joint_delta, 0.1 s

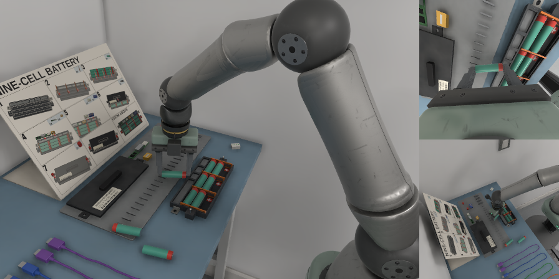R joints -5 29 -27 105 17 50 37, 523 -138 850, 1 0 -100, -92 -40 -1, 64. Torso joints 410. Camera 229 459 1379, 27 -80 -54, -93 -37 8

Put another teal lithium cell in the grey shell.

R520446545573451469320491
